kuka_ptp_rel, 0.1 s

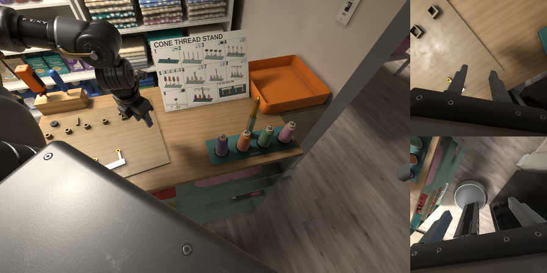R joints 142 36 -106 134 -70 41 -171, 362 -221 1269, 0 0 -100, 0 -100 0, 110. L joints 114 71 -127 130 -70 -10 -37, 387 434 1018, 14 1 -99, -6 -100 -2, 42. Torso joints 838. Base. Head 29 54. Camera 114 36 1524, 51 29 -81, 49 -87 0

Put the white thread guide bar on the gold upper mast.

R: PTP_REL {A1 -0.01, A2 0.05, A3 -0.03, A4 -0.01, A5 -0.02, A6 -0.02, A7 -0.07}
L: PTP_REL {A1 -0.30, A2 5.29, A3 -0.10, A4 0.50, A5 -1.01, A6 -1.04, A7 -7.46}
